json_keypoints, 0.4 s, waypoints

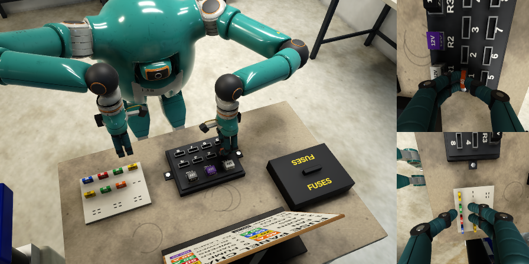R 443 -178 145, 8 0 -100, 100 -3 8, 18, tips 0 -18 145, 12 17 146, -12 17 147. L 497 116 67, 12 0 -99, -99 2 -12, 2, tips 0 10 144, 12 -10 146, -12 -9 146. Base. Camera 948 -156 814, -57 23 -79, 35 94 1
{"right": {"points": [432.8, -178.2, 264.4, 423.4, -177.3, 143.3, 461.7, -178.4, 146.4], "thumb": [0.0, -18.5, 145.2], "index": [11.5, 16.9, 146.2], "middle": [-11.5, 17.2, 146.5]}, "left": {"points": [482.6, 115.9, 186.1, 485.6, 116.2, 65.6, 507.5, 115.8, 68.2], "thumb": [0.0, 9.7, 144.3], "index": [11.5, -9.7, 146.1], "middle": [-11.5, -9.2, 146.3]}, "base": [0.0, 0.0, 0.000]}

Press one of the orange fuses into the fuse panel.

{"right": {"points": [432.7, -178.2, 264.5, 423.1, -177.2, 143.3, 461.9, -178.4, 146.5], "thumb": [0.0, -18.3, 145.1], "index": [11.5, 17.3, 146.3], "middle": [-11.5, 17.6, 146.6]}, "left": {"points": [482.9, 115.8, 168.6, 486.9, 116.1, 48.3, 506.8, 115.7, 50.6], "thumb": [0.0, -23.6, 120.7], "index": [11.5, 17.6, 130.4], "middle": [-11.5, 18.8, 130.0]}, "base": [0.0, 0.1, 0.000]}
